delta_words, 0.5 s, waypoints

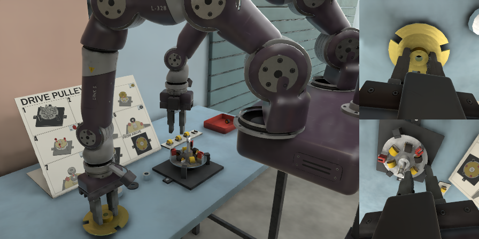R -8 360 843, 0 100 0, -97 0 23, 25. L -182 476 579, 1 100 0, 68 0 73, 34. Base. Camera 1344, 0 36 93, 100 0 0

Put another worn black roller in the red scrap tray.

R left 1 down 79 near 1 tipaway 0 L up 1 close 33 B500500500
